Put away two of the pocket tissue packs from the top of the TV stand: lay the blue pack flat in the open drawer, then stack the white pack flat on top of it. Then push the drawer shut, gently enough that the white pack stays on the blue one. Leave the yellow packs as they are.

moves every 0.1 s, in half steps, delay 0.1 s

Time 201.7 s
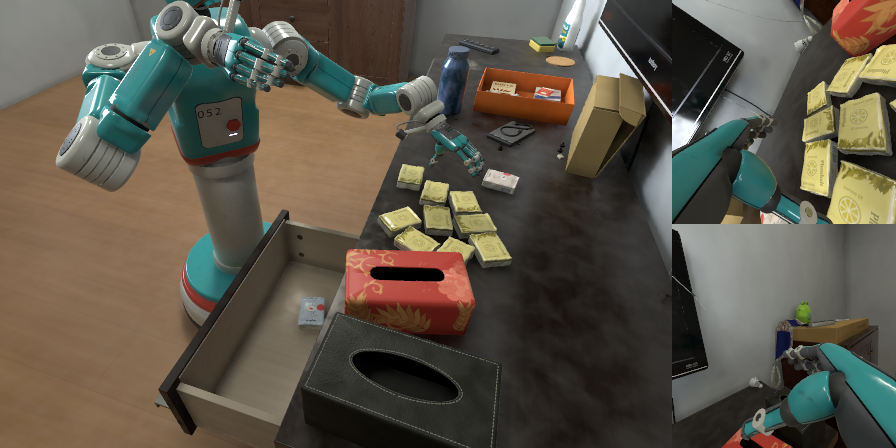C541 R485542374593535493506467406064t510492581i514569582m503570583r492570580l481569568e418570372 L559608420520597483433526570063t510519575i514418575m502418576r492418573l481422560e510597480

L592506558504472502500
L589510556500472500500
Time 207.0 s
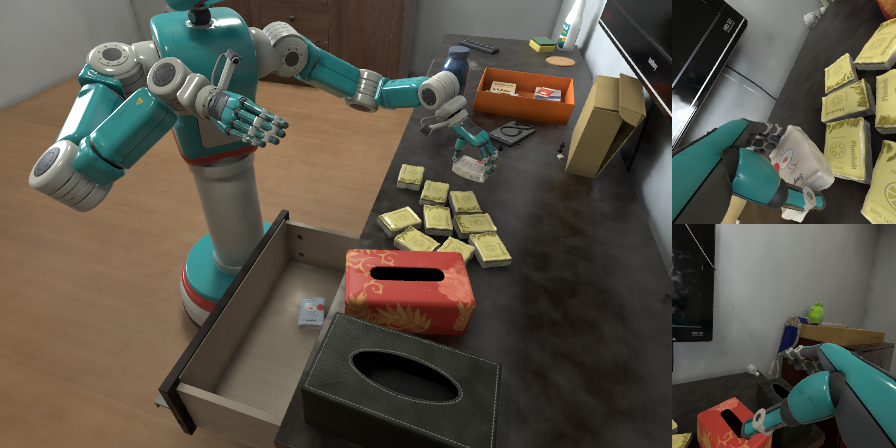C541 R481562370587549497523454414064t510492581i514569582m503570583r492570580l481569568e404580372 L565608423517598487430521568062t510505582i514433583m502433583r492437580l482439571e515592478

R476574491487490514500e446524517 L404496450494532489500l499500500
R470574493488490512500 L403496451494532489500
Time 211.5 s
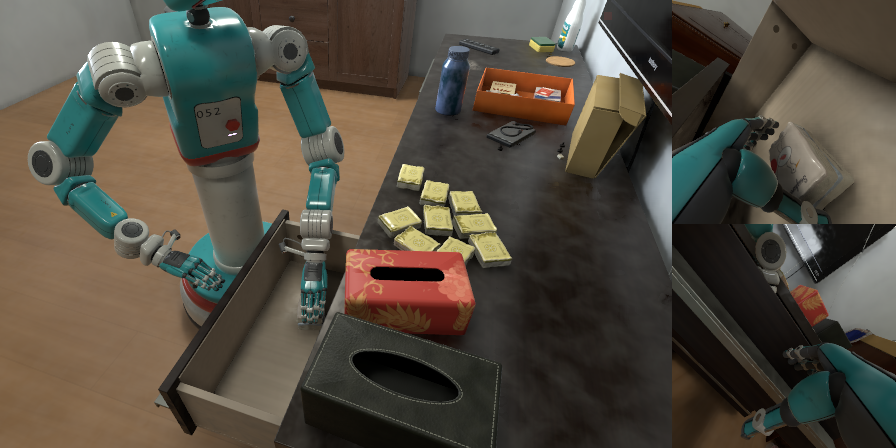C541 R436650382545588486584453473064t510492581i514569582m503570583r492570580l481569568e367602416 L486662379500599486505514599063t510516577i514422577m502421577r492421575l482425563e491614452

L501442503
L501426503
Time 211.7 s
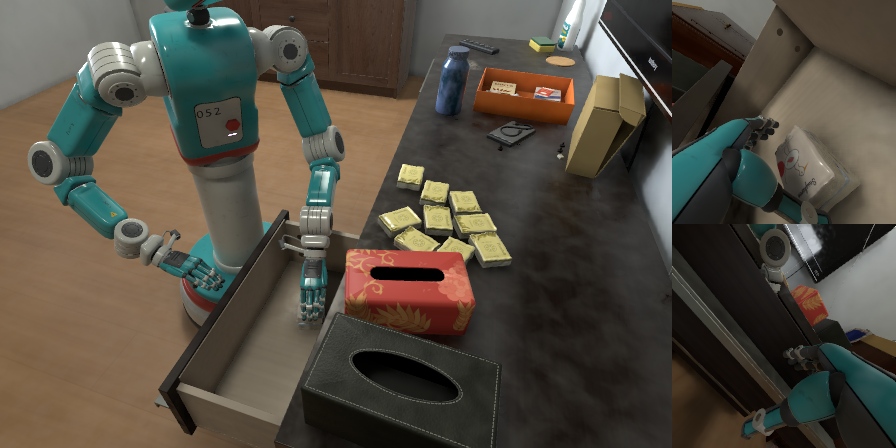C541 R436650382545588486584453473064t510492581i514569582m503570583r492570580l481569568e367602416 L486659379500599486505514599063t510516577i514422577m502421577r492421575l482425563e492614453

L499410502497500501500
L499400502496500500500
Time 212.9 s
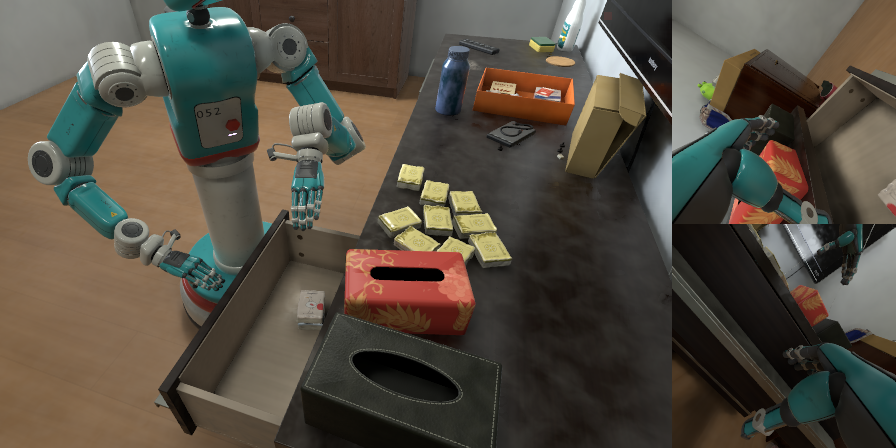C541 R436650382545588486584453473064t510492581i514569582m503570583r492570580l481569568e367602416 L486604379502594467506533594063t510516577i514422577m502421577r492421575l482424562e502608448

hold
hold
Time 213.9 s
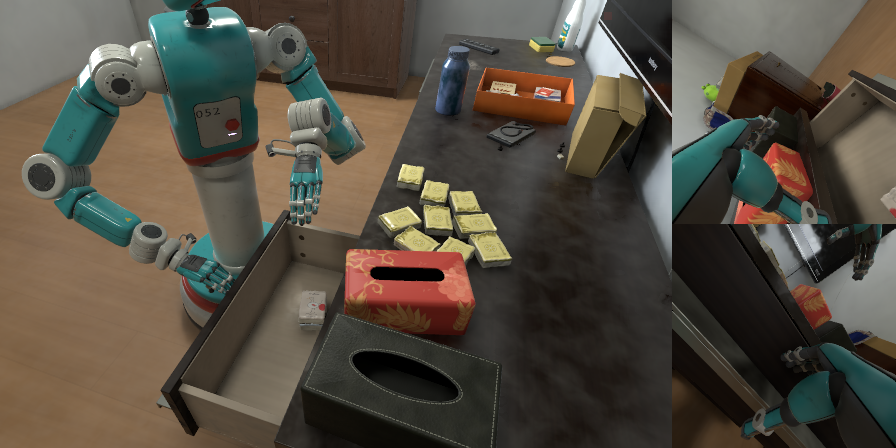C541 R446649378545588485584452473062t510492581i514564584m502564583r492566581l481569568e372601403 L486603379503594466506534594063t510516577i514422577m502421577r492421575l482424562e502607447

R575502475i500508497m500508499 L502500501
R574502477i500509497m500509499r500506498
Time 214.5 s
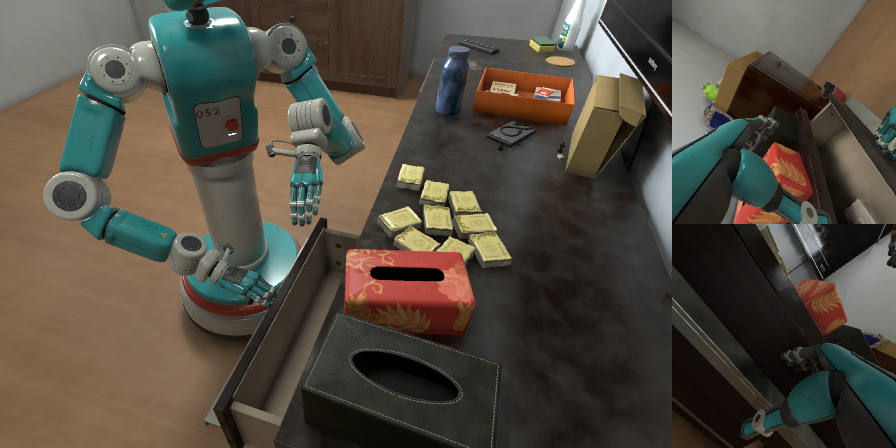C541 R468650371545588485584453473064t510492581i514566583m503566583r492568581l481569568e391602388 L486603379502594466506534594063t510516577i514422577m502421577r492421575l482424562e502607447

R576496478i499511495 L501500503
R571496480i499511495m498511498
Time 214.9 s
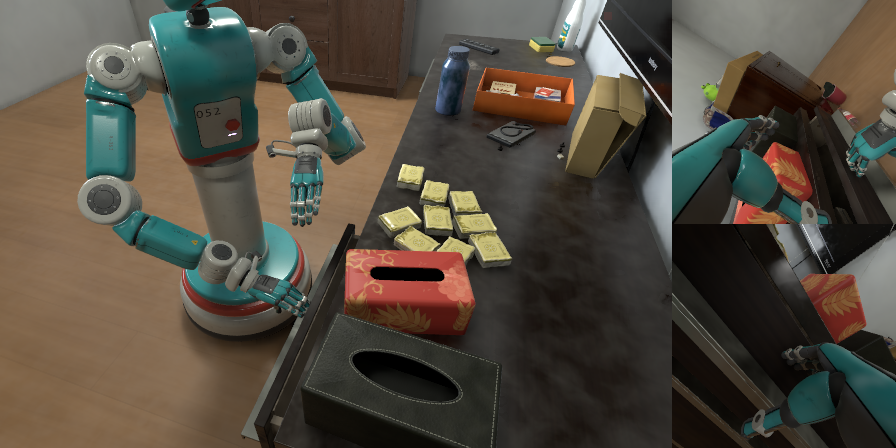C541 R482650366545588485584453473064t510492581i515568583m504568583r492570580l481569568e406602386 L486603379502594466506534594063t510516577i514422577m502421577r492421575l482424562e502607448

R533494491i499511495
R530494492i499512495m497511497
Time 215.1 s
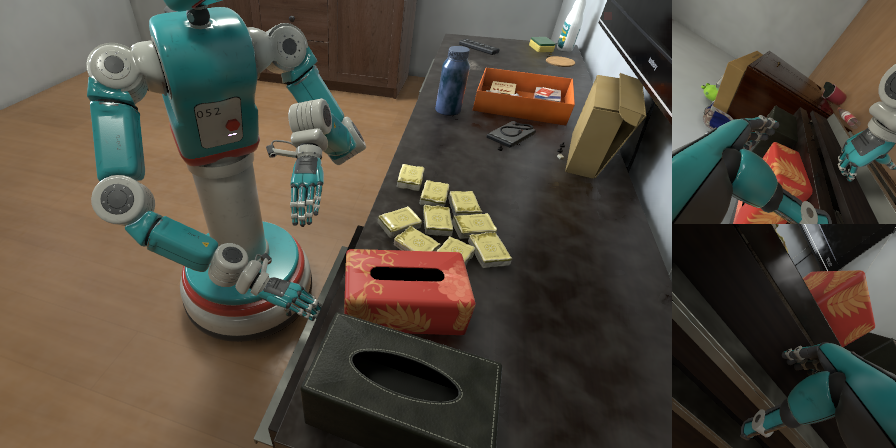C541 R486650365545588485584453473064t510492581i514568583m503568583r492570580l481569568e410603387 L486603379502594466506534594063t510516577i514422577m502421577r492421575l482424562e502607448

R528494493
R525494494i498512494m497512497
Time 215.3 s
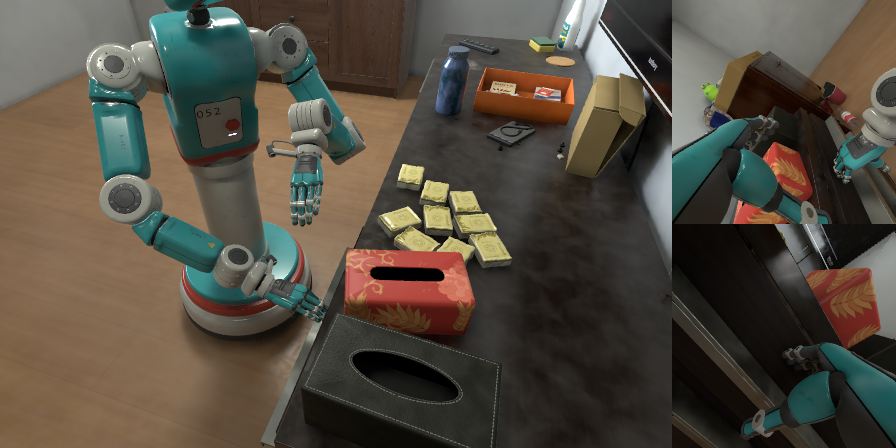C541 R489650364545588485584453473064t510492581i514568583m503569583r492570580l481569568e413603387 L486603379502594466506534594063t510516577i514422577m502421577r492421575l482424562e502607448

R517496497
hold
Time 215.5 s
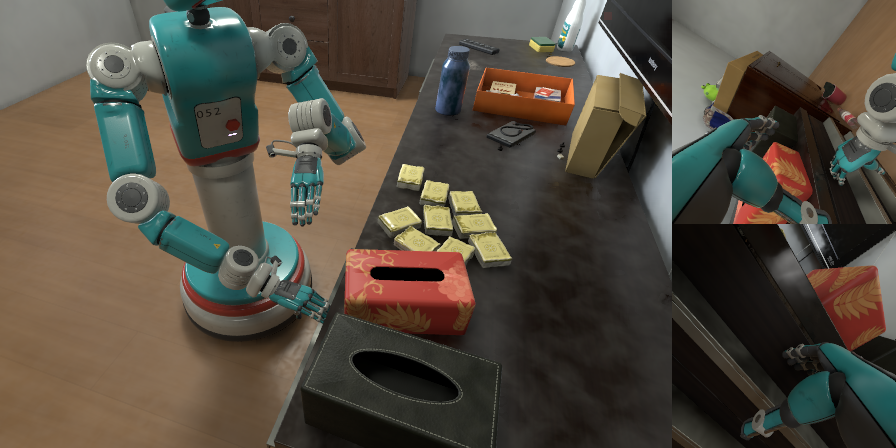C541 R491650364545588485584453473064t510492581i514569582m503569583r492570580l481569568e416603388 L486603379502594466506534594063t510516577i514422577m502421577r492421575l482424562e502607448

R507496499
Rm498513497
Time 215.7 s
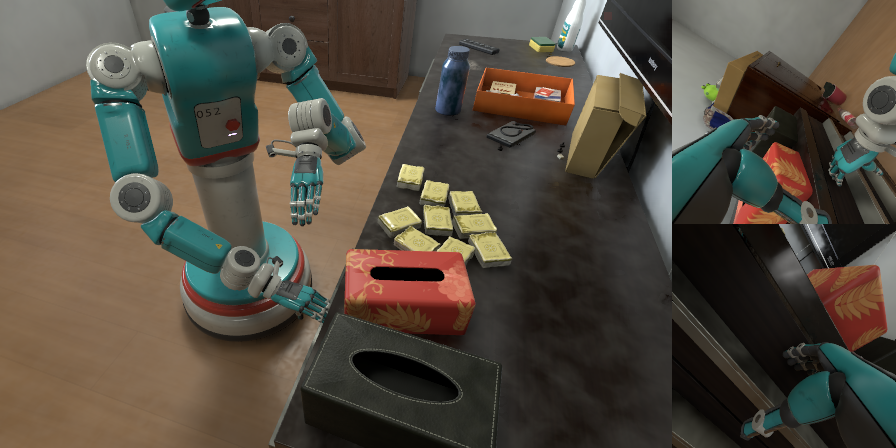C541 R491650364545588485584453474064t510492581i514569582m503568583r492570580l481569568e417603389 L486603379502594466506534594063t510516577i514422577m502421577r492421575l482424562e502607448

hold
Ri498511495
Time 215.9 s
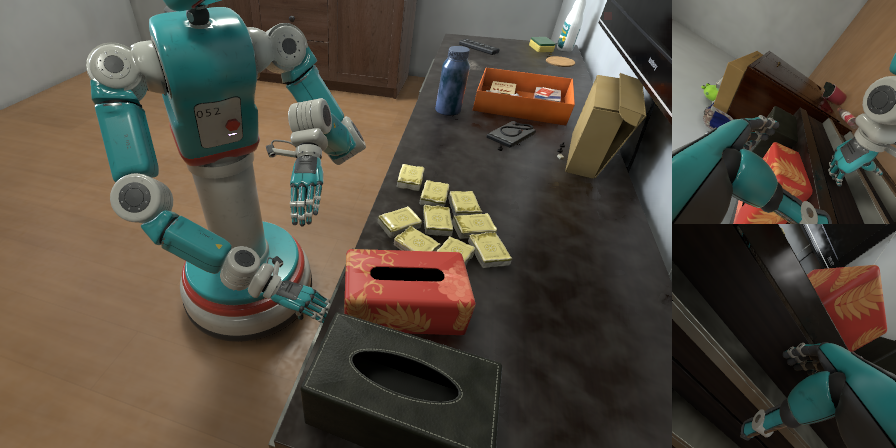C541 R491650364545588485584452474064t510492581i514568582m503568583r492570581l481569568e417603389 L486603379502594466506534594063t510516577i514422577m502421577r492421575l482424562e502607448

R499496502i498509496m497514496
R486496507i498508497
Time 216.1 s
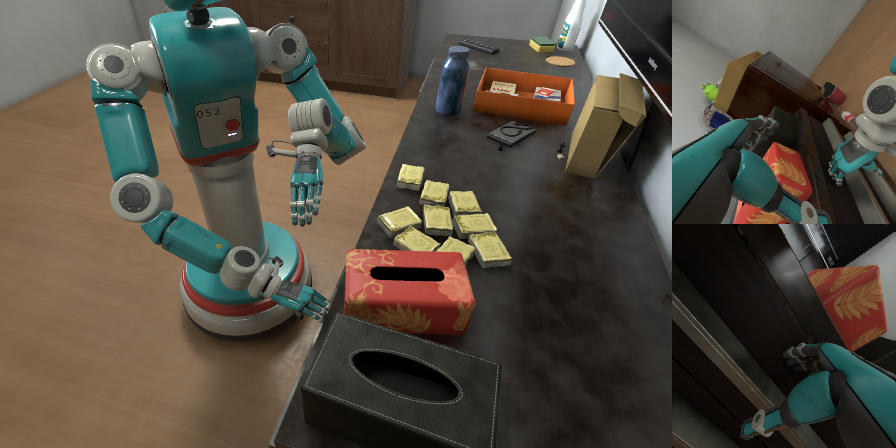C541 R491650364545588485584452474064t510492581i514569581m503568583r492570580l481569568e417603389 L486603379502594466506534594063t510516577i514422577m502421577r492421575l482424562e502607448

R467492514i499504499r499506498
R447488520i500498501r500499500
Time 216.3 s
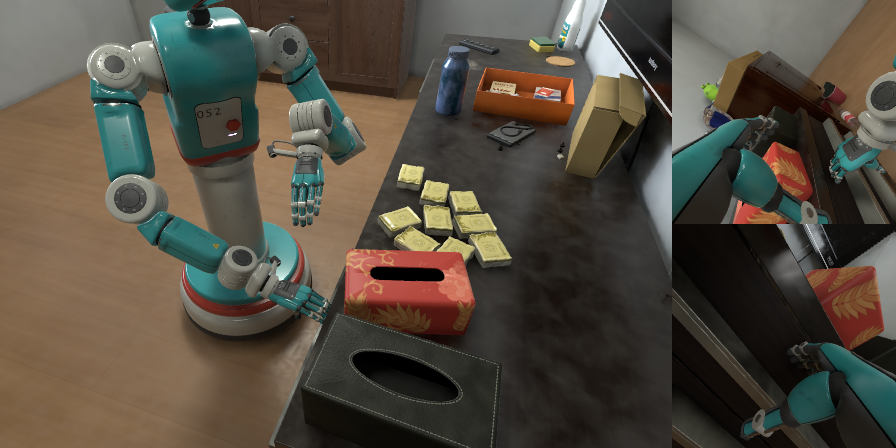C541 R489650364545588485584453473064t510492581i512576579m501578581r491575579l481569568e415603388 L486603379502594466506534594063t510516577i514422577m502421577r492421575l482424562e502607448

R435480523i501495503m501495502r501495501e432476471
R429466525i502495502m502490503r501495502 L499498502
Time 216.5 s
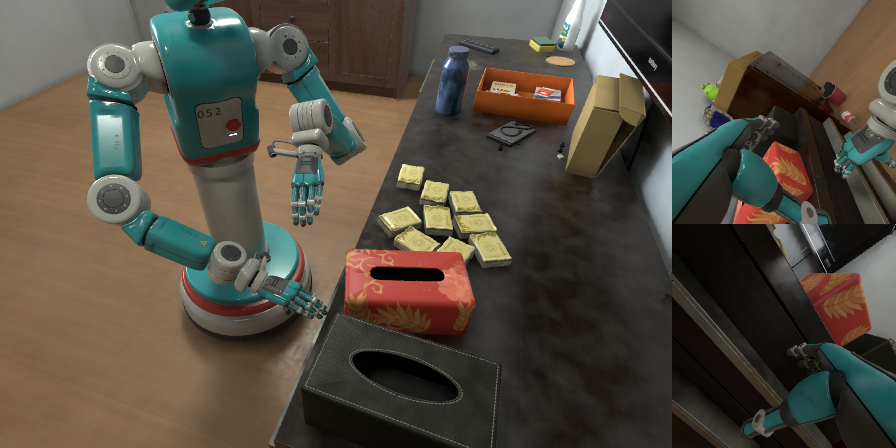C541 R483649366545588485584453473064t510492581i512574580m500582579r491575579l481569568e408602386 L486603379502594466506534594063t510516577i514422577m502421577r492421575l482424562e502607448

R435460523m502489503r501496501
R450466519i501498501
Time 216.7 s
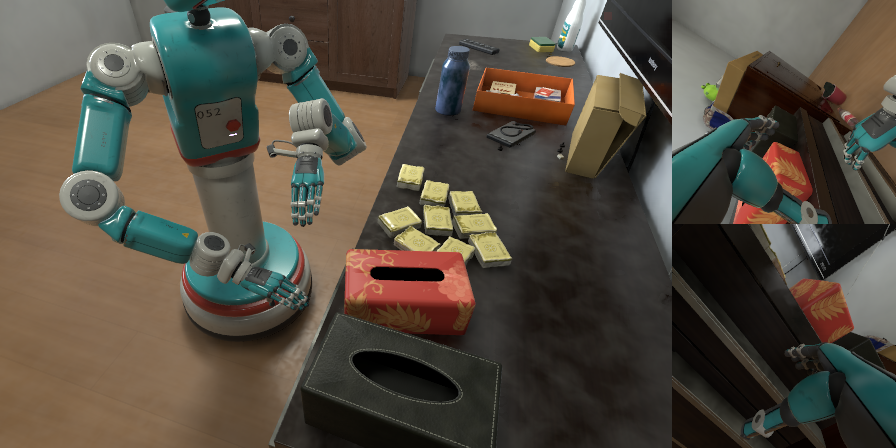C541 R476645368545588485584453473064t510492581i514571581m501574582r491572580l481569568e400598382 L486603379502594466506534594063t510516577i514422577m502421577r492421575l482424562e502607448

R468478512
R486488507
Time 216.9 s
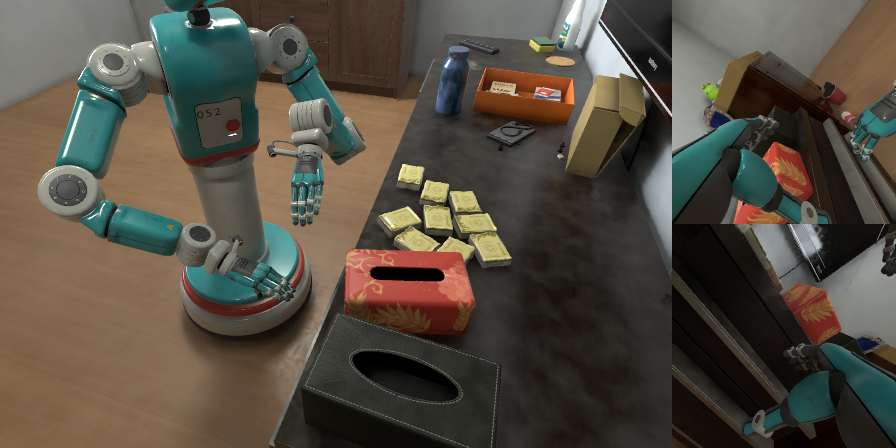C541 R471642370545588485584453473064t510492581i514570582m502570582r492570580l481569568e394595381 L486603379502594466506534594063t510516577i514422577m502421577r492421575l482424562e503607448

hold
hold
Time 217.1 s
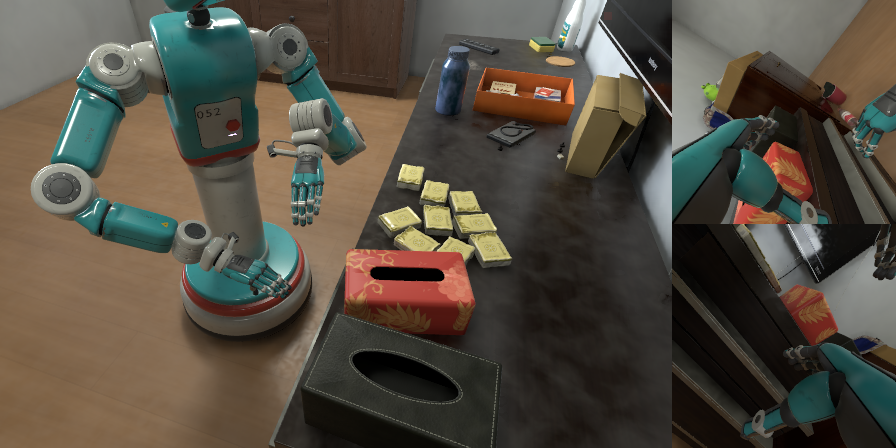C541 R470641371545588485584453473064t510492581i514570582m502570583r492570580l481569568e392594381 L486603379502594466506534594063t510516577i514422577m502421577r492421575l482424562e503607448

hold
L497498501
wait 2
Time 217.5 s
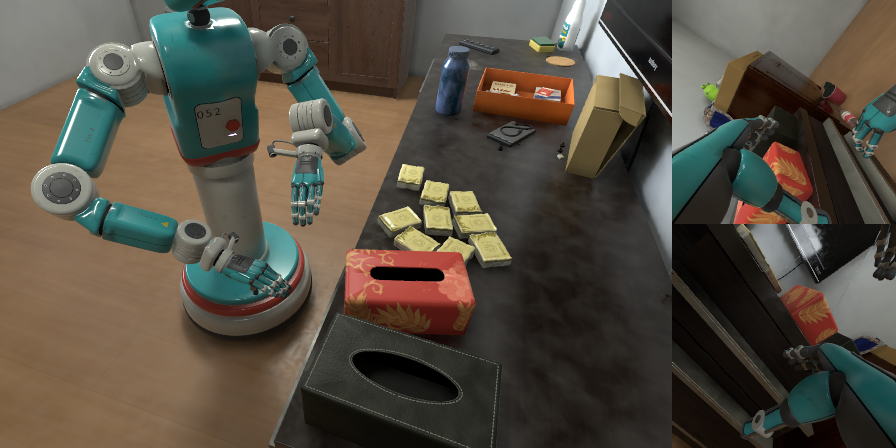C541 R470641370545588485584453473064t510492581i514570582m502570583r492570580l481569568e392594381 L486603379502594466506534594063t510516577i514422577m502421577r492421575l482424562e502607448

hold
hold
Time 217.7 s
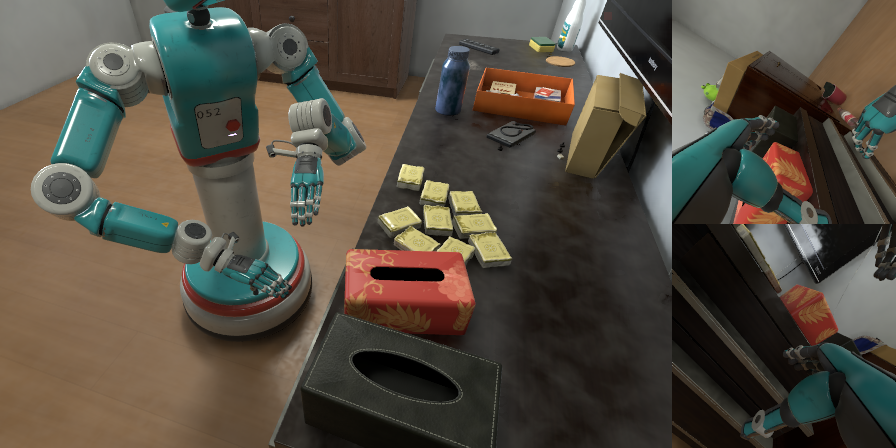C541 R470641370545588485584453473064t510492581i514570582m502570583r492570580l481569568e392594381 L486603379502594466506534594063t510516577i514422577m502421577r492421575l482424562e502607447

hold
hold
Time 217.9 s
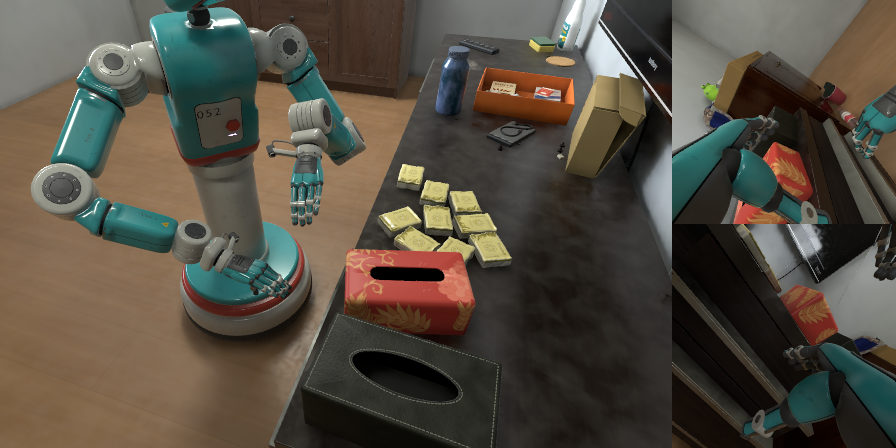C541 R470641370545588485584453473064t510492581i514570582m502570583r492570580l481569568e392594381 L486603379502594466506534594063t510516577i514422577m502421577r492421575l482424562e502607447

hold
hold
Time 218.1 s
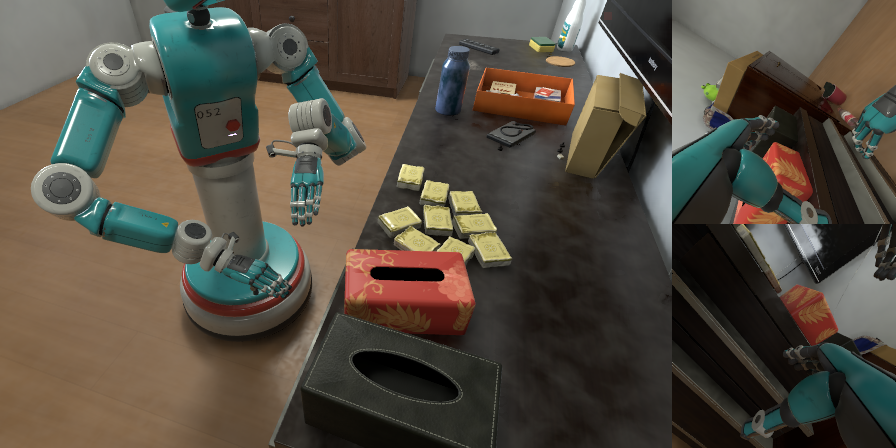C541 R470641370545588485584453473064t510492581i514570582m502570583r492570580l481569568e392594381 L486603379502594466506534594063t510516577i514422577m502421577r492421575l482424562e502607447

hold
hold
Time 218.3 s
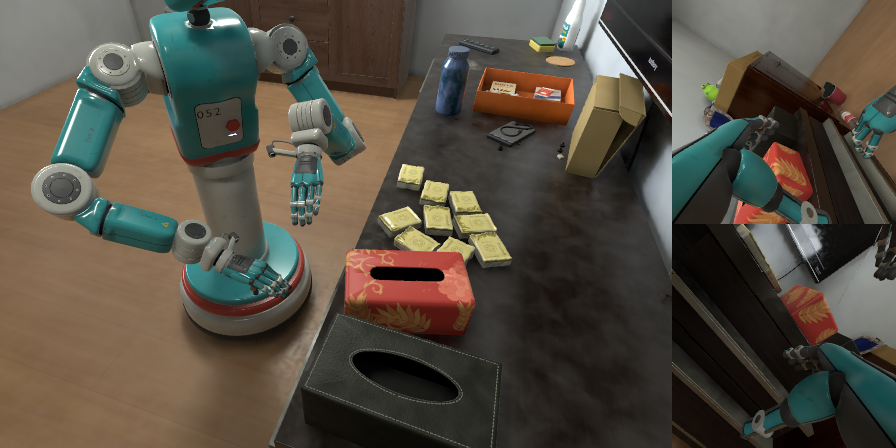C541 R470641370545588485584453473064t510492581i514570582m502570583r492570580l481569568e392594381 L486603379502594466506534594063t510516577i514422577m502421577r492421575l482424562e502607447

done
